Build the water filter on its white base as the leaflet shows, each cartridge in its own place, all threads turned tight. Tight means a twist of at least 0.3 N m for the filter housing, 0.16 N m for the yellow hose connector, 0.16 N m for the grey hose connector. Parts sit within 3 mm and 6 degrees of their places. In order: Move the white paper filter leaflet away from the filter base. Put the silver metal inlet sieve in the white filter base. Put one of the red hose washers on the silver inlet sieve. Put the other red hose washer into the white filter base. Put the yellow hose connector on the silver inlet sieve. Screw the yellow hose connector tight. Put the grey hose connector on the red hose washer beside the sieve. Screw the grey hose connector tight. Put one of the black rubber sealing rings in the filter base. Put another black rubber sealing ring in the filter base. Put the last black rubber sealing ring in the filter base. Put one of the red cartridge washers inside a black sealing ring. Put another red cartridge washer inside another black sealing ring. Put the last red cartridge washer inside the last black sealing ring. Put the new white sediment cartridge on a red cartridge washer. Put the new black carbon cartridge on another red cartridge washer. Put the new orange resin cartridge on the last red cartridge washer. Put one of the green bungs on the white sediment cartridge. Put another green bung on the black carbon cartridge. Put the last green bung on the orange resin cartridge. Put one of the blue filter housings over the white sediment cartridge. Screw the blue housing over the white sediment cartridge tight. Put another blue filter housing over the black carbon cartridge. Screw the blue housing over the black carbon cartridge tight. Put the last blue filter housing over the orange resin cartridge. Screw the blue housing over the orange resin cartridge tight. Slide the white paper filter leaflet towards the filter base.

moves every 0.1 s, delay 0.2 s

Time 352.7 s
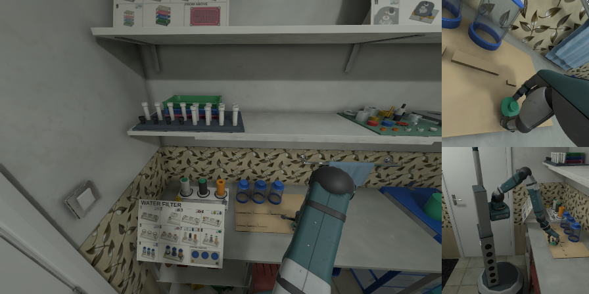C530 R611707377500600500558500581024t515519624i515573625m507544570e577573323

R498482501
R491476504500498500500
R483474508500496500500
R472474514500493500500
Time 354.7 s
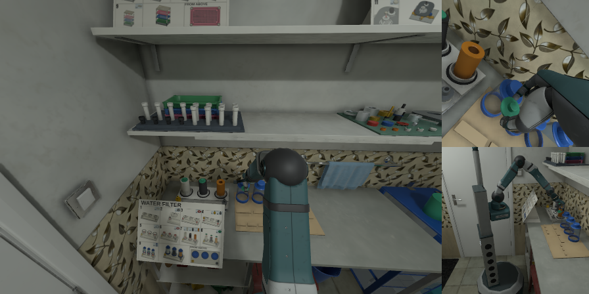C530 R537667413500600500502500600024t515519624i515573625m507544567e539556318

R452488526500492500500
R455491524500493501500
R459493522501494501500
R466498518501495500500
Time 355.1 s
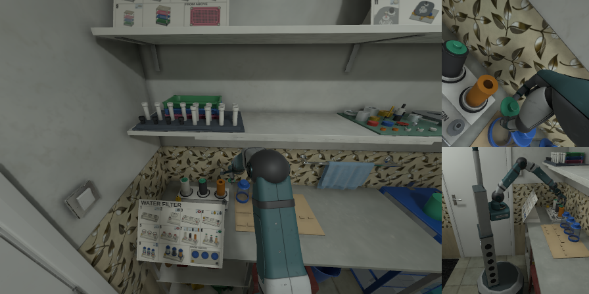C530 R517661424500600499489501599024t515519624i515573625m507544567e532559322

R474505513500496500500
R484511508
R492513504501499500500
R496508501
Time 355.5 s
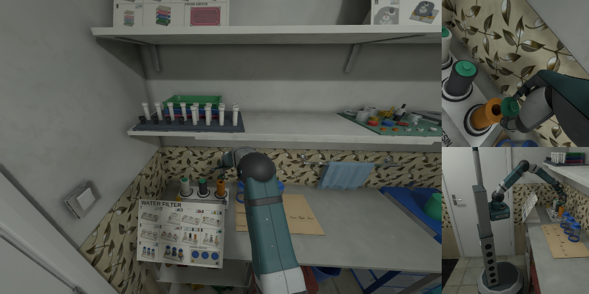C530 R504661431500600499482501598024t515519624i515573625m507544567e527565328

hold
hold
hold
R500506500
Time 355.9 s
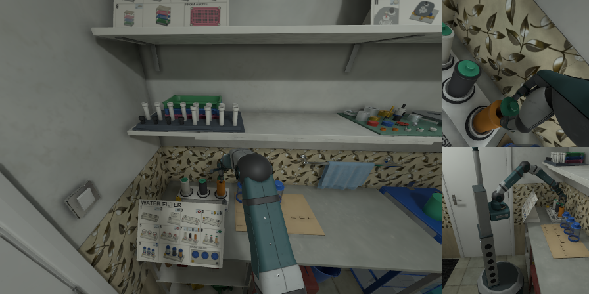C530 R503664432500600500482500598024t515519624i515573625m507544567e526567330

R500512500
R500512500500500500500
R500509500
R500508500
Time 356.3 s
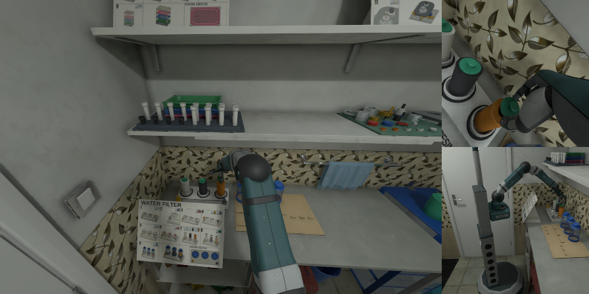C530 R503667432500600500482500598024t515519624i515573625m507544567e526568330

R500506500t501504500i501496500m500500499
R500503500t500501500i500499500
Rt500499500i500501500m500500501
Rt500497500i500503500m500500501
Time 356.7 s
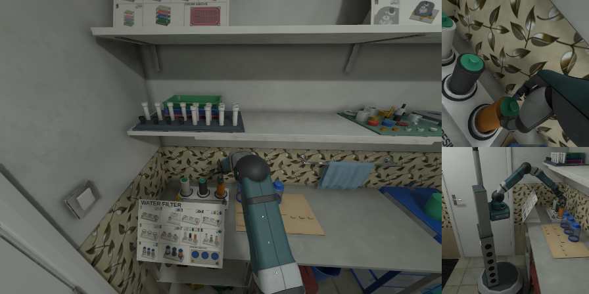C530 R503671432500600500482500598025t515519625i515574625m507544567e525570332

Rt500495500i500505500
hold
Rm500500503
Rm500500505
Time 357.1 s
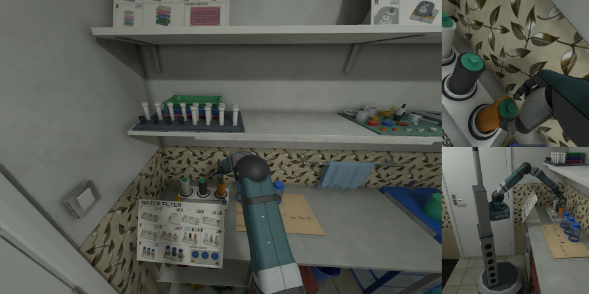C530 R503671432500600500482500598030t515515625i515578625m507544568e525570332

Rm500500505
hold
Rm500500502
hold
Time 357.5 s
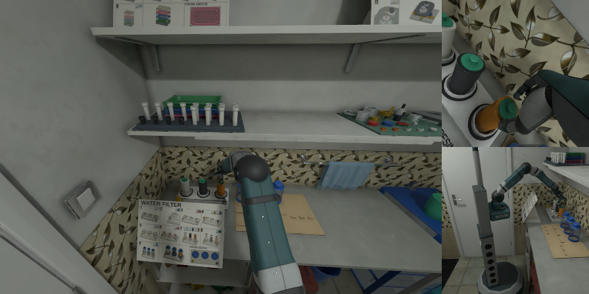C530 R503671432500600500482500598033t515513625i515579625m507543573e525570332

hold
R501492500
R502484500
R508483499500502500500
R516487499500503500500t500496500i500505500
R527490499500504500500
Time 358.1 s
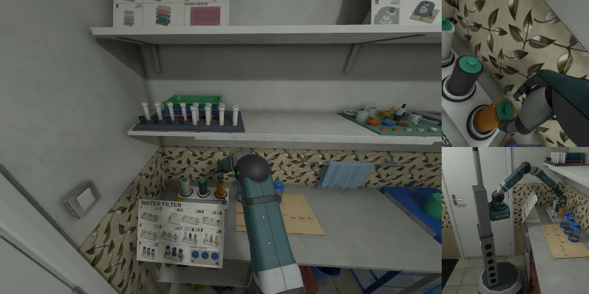C530 R503667432500600500482500598033t515513625i515579625m507543574e526568330

R537491498500506500500
R543490497500508500500
R547491497499508500500
R545492498499507500500
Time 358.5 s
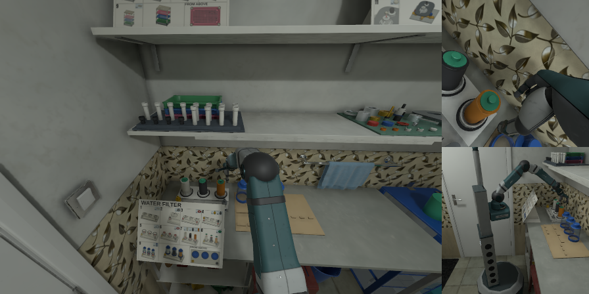C530 R514662431500600501488499599038t515510625i515584625m507543574e530565328

R541495498500507500500
R534497498500506500500
R527499499500504500500
R518503499500503499500
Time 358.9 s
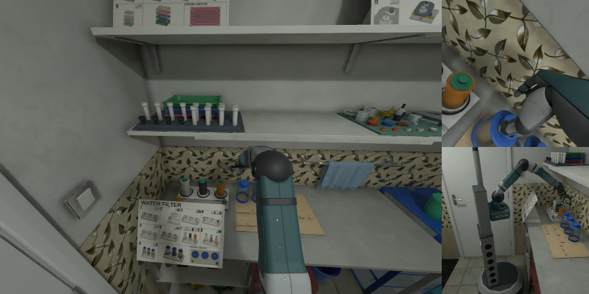C530 R532659430500600500500500600039t515510625i515584625m507543574e537562325

R511507500
R505505500
R502501500500500500500
hold
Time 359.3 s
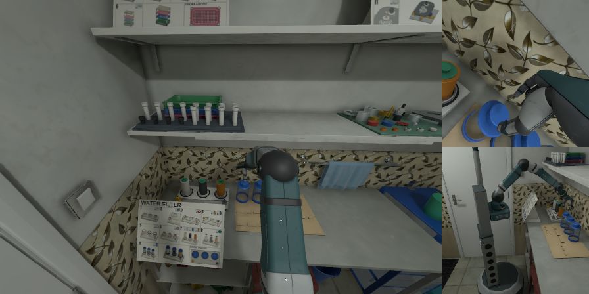C530 R540660430500600500504500600039t515510625i515584625m507543574e540562326

R500500500
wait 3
R500500500
hold
hold
R500512500
R500522500
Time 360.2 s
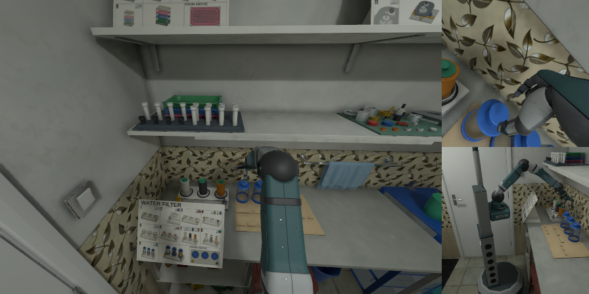C530 R541661430500600500505500600039t515510625i515584625m507543574e540562326

R500525500
R500521500
R500516499
R500511499
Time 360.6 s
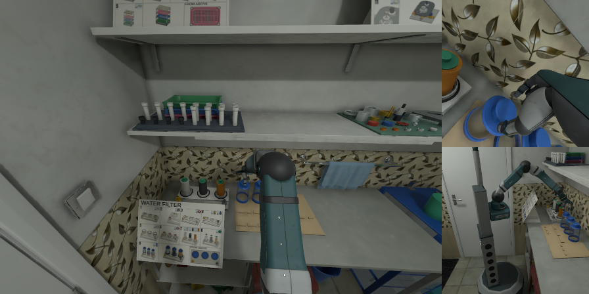C530 R541668430500600500505500600039t515510625i515584625m507543574e540565328

hold
hold
hold
R500500500t500505500i500495500
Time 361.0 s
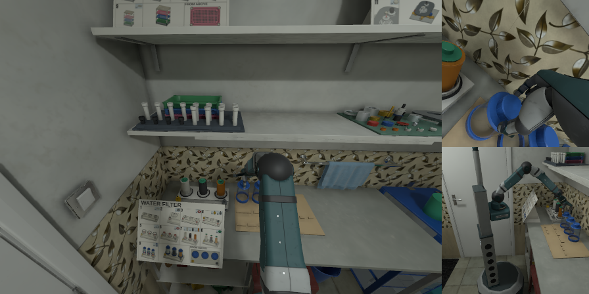C530 R541673430500600500505500600039t515510625i515584625m507543574e540567331

hold
Rt500505500i500495500
Rt500504500i500495500
Ri500495500
Rt500499500i500499500
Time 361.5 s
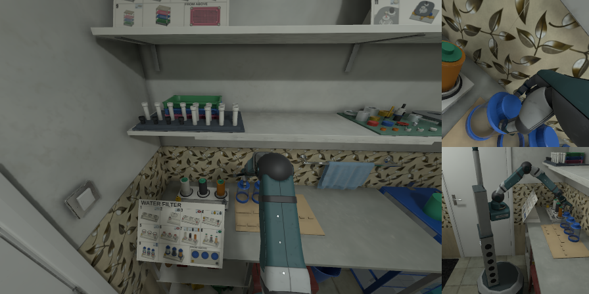C530 R541673430500600500505500600032t515514625i515579625m507543574e540567331

Rt501506499i501493499m500500499
Rt501515498i502486498m500500497
Rt501520496i502481496
Rm500500497
Rt501520496i502479496m500500497
Rm500500497
Rm500500497
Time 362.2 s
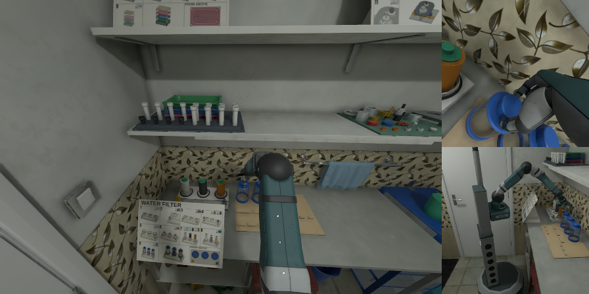C530 R541673430500600500505500600028t515517624i515576625m507543570e540567331

Rm500500497
hold
R500494500m500500497
R500485500
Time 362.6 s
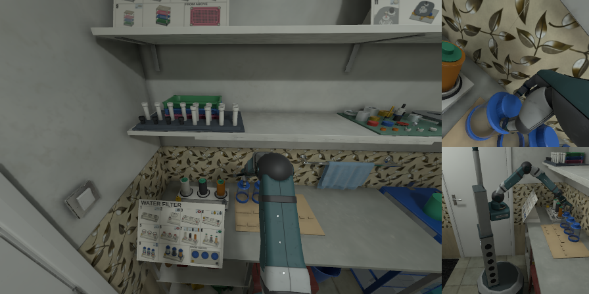C530 R541673430500600500505500600028t515517624i515576625m507544567e540567331

R496473496
R489463490501498500500m500501498
R482458484502497500500
R477459478502496500500
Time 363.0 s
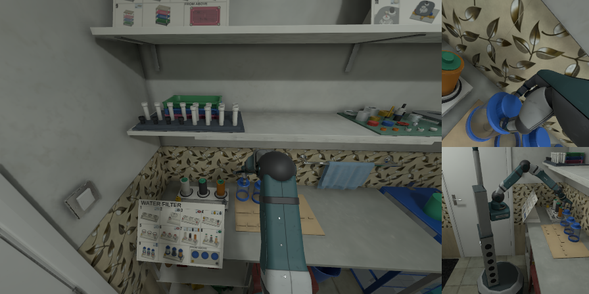C530 R540665428500600500504500600028t515517624i515576625m507544564e540564327

R473460476502495500500
R469461475503494500500
R465463476503493500500
R460466479504492500500
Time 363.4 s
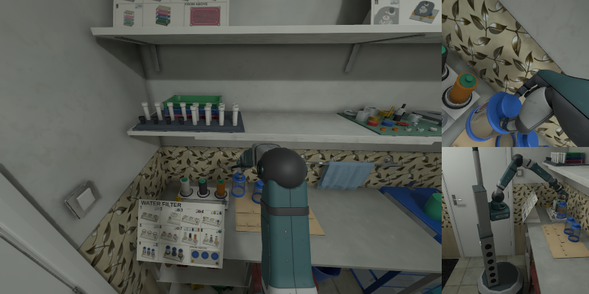C530 R529647420500600505497495600028t515517624i515576625m507545562e537553314

R455472485504491501500
R450479490505491501500
R446486495505490502500
R444491499506490502500
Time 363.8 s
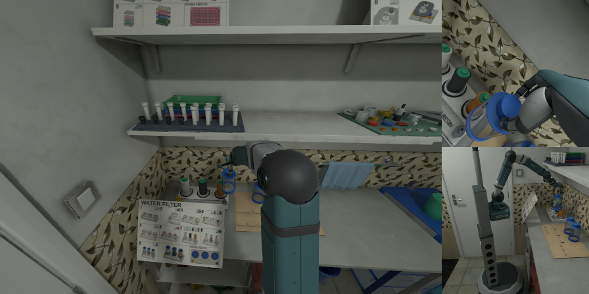C530 R512634412499599511485489598028t515517624i515576625m507545562e533546301

R444495503506490502500
R443498505505490502500
R443500507505491502500
R443501508505491502500
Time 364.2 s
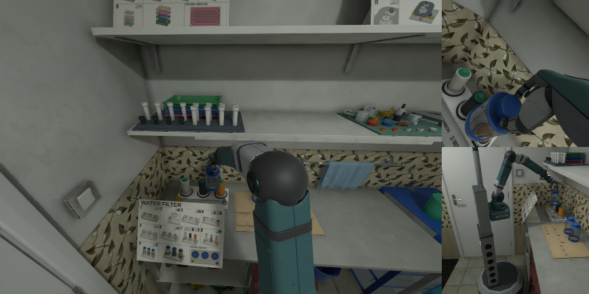C530 R492631412495598518473481594028t515517624i515576625m507545562e528546300

R444503510505492502500
R446505512505492503500
R451508514504494503500
R459509516503495502500
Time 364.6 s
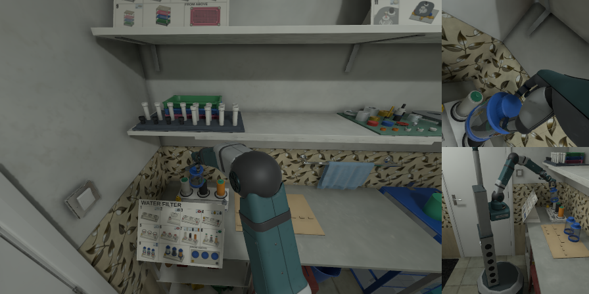C530 R465631417489596525460473587028t515517624i515576625m507545562e521551306

R470508517502497501500
R481506516
R489503511501500501500
R495501505501500501500
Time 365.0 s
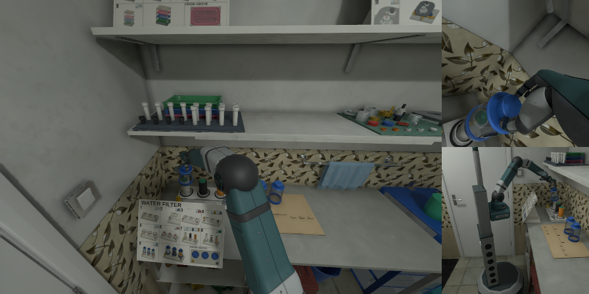C530 R450635423486595527455470584028t515517624i515576625m507545562e513558315

hold
hold
hold
R499506503500500500500
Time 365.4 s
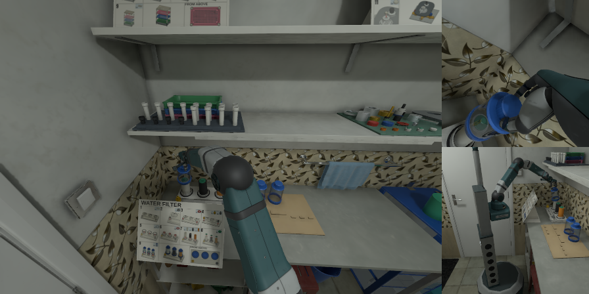C530 R448636426485595527455469584028t515517624i515576625m507545562e511561317

R497513506498500499500
R495517509496500498500
R494517510493500496500
R494518511492500495500
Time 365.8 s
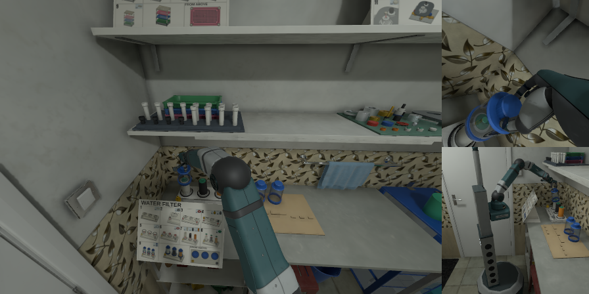C530 R447640427486596525455471584028t515517624i515576625m507545562e510563319

R494519512492500495500
R494519512492500496500
R495518511492500496500
R495517509493500496500
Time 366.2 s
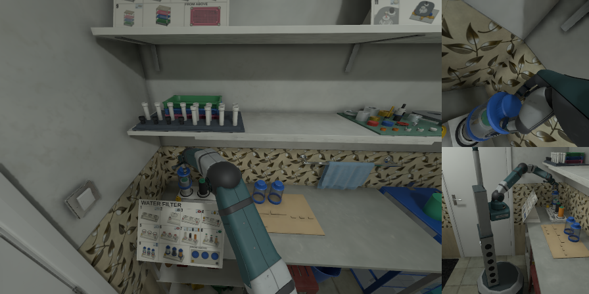C530 R444648432493599513453485587028t515517624i515576625m507545562e506572327

R496516508494500497500
R497514507496500498500
R498512505497500498500
R499511502
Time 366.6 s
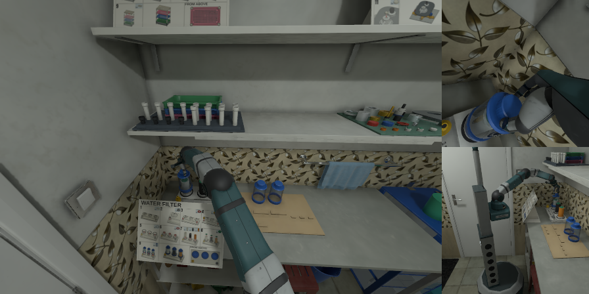C530 R442656435499600502452497588028t515517624i515576625m507545562e502584334

R500510501
R500508500
R500505500
R500503499
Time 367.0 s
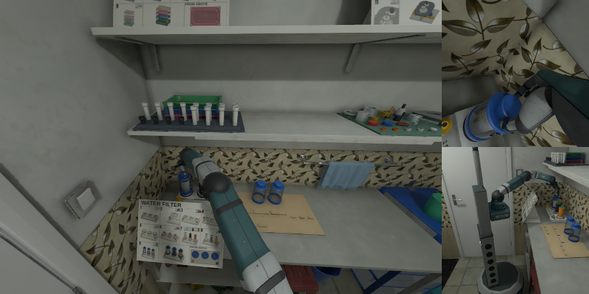C530 R442661436500600500452500588028t515517624i515576625m507545562e500590336

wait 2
Rt500504500i500497500m500500501
Rt500496500i500504500m500500502
Rt498496500i502504500m500500503
Rt492498500i509502500
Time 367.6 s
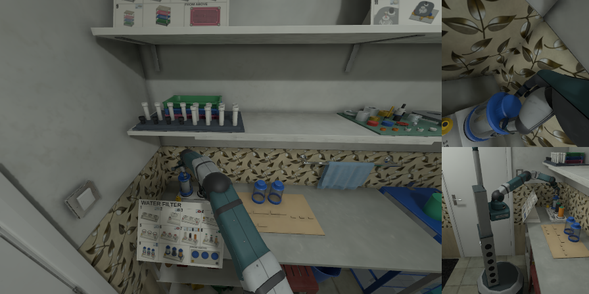C530 R442662436500600501452499588029t515516624i515575626m507545563e500590337

Rt484502500i515498500m500500502
Rt481506500i518494500m500500502
Rt487508500i513492500
Rt496510500i504491499m500500502
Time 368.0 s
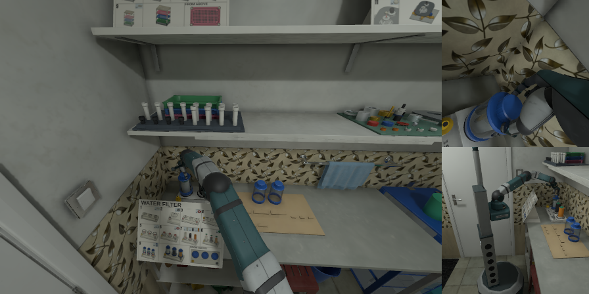C530 R442662436500600500452500588034t506512625i524578626m507545566e500590337

Rt504511500i497490499
Rt507511500i494489498
Rt508507501i494492499
Rt509506500
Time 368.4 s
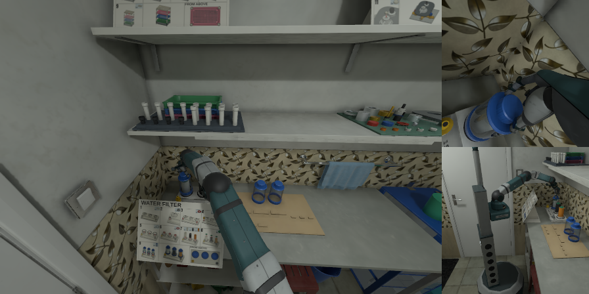C530 R442662436500600501452500588020t495522625i535569625m507544568e500590337

Rt510505500i493494498
Rt512505499i492494498m500500501
Rt513505499i490495498
Rt514506499i489494498
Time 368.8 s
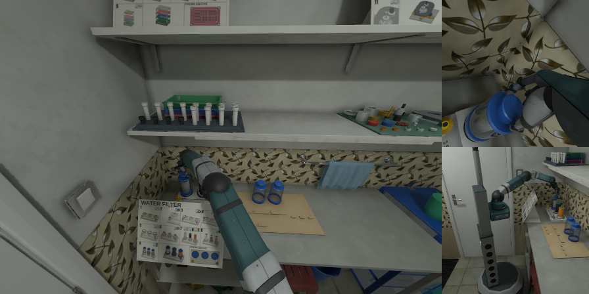C530 R442662436500600501452499588021t498521624i532569626m507544568e500590336

Rt515508499i490493498
Rt513509499i491492499
Rt511510499
Rt506500500i497501500
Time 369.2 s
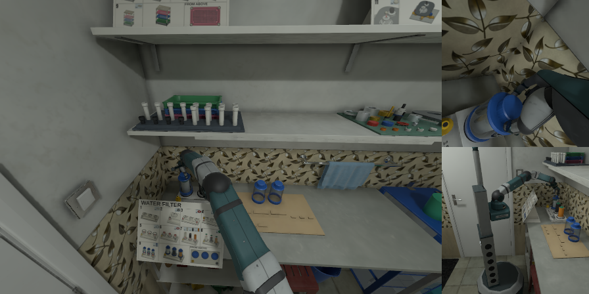C530 R442662436500600501452499588029t508516624i520574625m507544569e500590336

Rt504497500i499504500
Rt502497500
Rt495498500i505502500
Rt485501500i513499500
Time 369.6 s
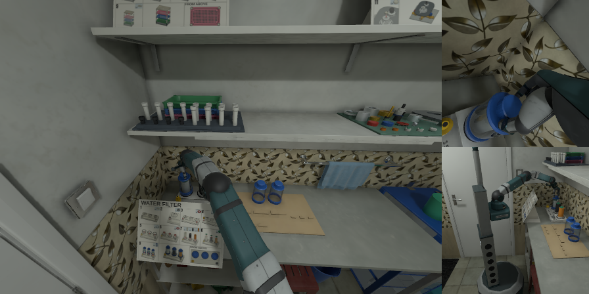C530 R442662436500600501452499588032t517514625i514577626m507544569e500590337

Rt479505500i519495500
Rt482508500i518493500
Rt491509500i509492500
Rt501511500i500490499
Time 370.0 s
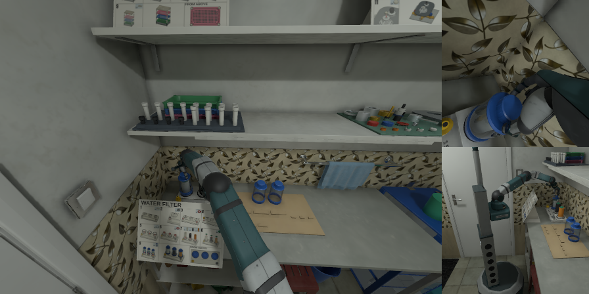C530 R442662436500600501452499588032t503513625i527577626m507544569e500590337

Rt506512500i494489498
Rt508508500
Rt508506500i494493498
Rt510505500i494494498
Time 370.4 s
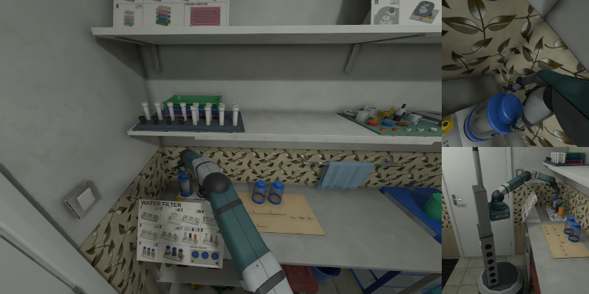C530 R442662436500600501452499588019t495523625i535568626m507544569e500590337

Rt511505500i492494498
Rt513505500i491495499
Rt514506500i490494499
Rt515507499i490493498
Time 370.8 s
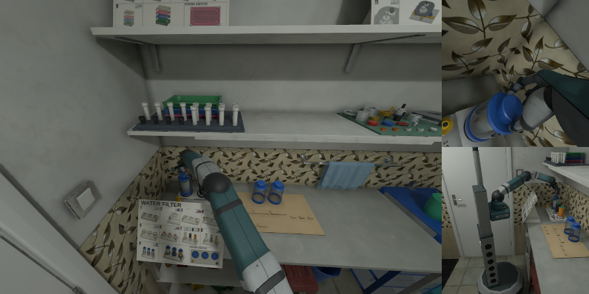C530 R442662436500600501452499588022t498520624i531570625m507544569e500590336

Rt514509499i491492498
Rt512510498i493491498
Rt507501500i495500500
Rt505498500i498503500
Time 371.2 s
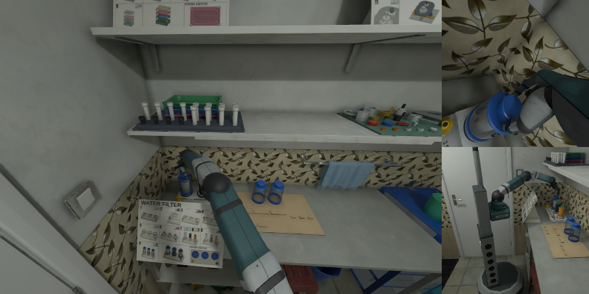C530 R442662436500600501452499588029t510515625i518574626m507544569e500590336

Rt503497500i499504500
Rt498497500i502503500
Rt489499500i510501500
Rt482503500i518496500
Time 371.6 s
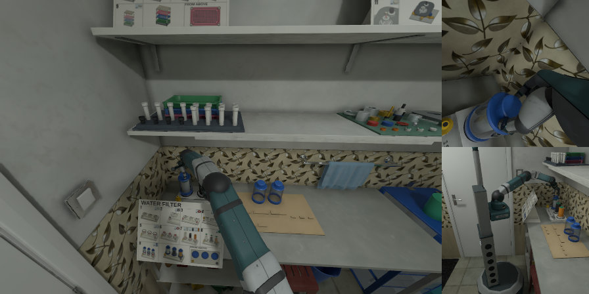C530 R442662436500600501452499588033t517513625i513578625m507544569e500590337

Rt480508500i519493500
Rt487509500i512492500
Rt497510500i503491499
Rt504511500i496489499
